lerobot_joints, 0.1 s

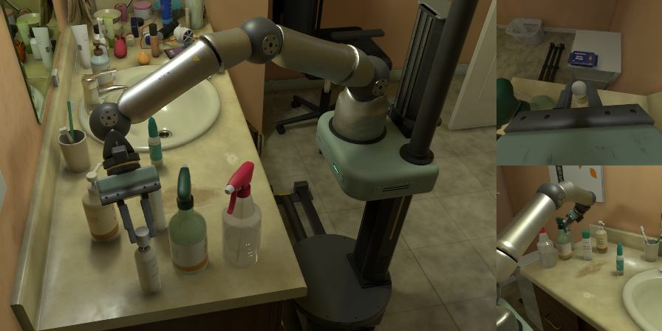R joints -14 58 13 52 -142 -69 -96, 654 395 169, -16 71 -68, 97 22 0, 26. Torso joints 537. Camera 604 1030 846, -18 -75 -64, -98 21 2
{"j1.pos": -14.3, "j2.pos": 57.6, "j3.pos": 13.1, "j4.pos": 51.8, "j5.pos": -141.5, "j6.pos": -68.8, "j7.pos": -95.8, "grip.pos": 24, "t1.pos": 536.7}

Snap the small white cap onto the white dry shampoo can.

{"j1.pos": -14.2, "j2.pos": 58.1, "j3.pos": 13.1, "j4.pos": 52.3, "j5.pos": -141.3, "j6.pos": -68.1, "j7.pos": -96.6, "grip.pos": 18, "t1.pos": 536.7}
